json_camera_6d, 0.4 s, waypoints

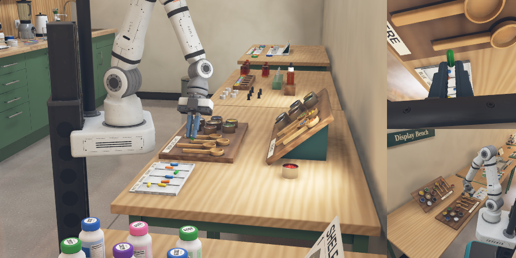R -7 18 1699, -14 97 -20, 95 7 -31, 9. Base. Camera 541, -1 -97 -26
{"arm": {"position": [-0.007, 0.018, 1.699], "rotation": [0.282, 0.234, 0.930, 0.949, 0.074, -0.306], "gripper": 0.009}, "base": [0.000, 0.000, 0.000]}

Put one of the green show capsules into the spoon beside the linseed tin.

{"arm": {"position": [0.047, -0.009, 1.801], "rotation": [0.187, 0.403, 0.896, 0.972, 0.054, -0.227], "gripper": 0.009}, "base": [0.000, 0.000, 0.000]}
